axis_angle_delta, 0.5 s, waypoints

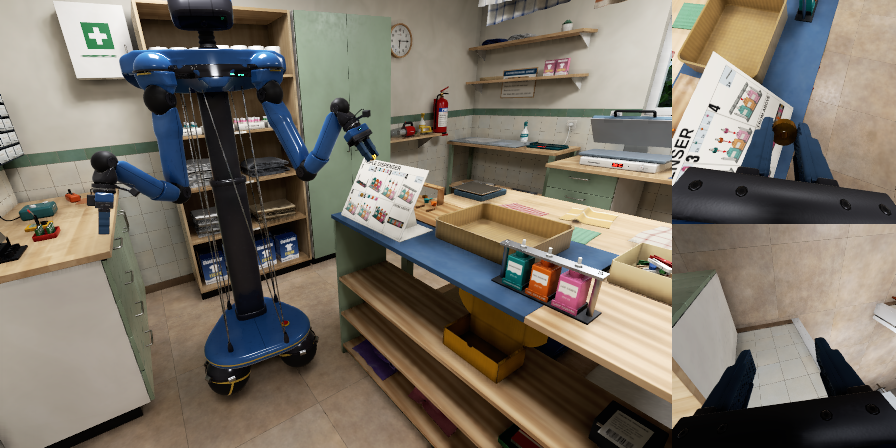R 325 -472 181, 22 -23 -95, 96 20 18, 69. L 499 469 332, 52 31 -79, 25 -95 -21, 26. Base. Camera 1586 -193 555, -85 39 -36, 43 90 -5

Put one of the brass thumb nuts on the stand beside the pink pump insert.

right position: 0.1 0.0 0.0; rotation: -0.89 0.45 -0.08 0.1
left position: 0.1 0.1 -0.1; rotation: -0.69 0.69 -0.20 0.1; gripper: 0.0
base: 2.5 0.9 -0.2
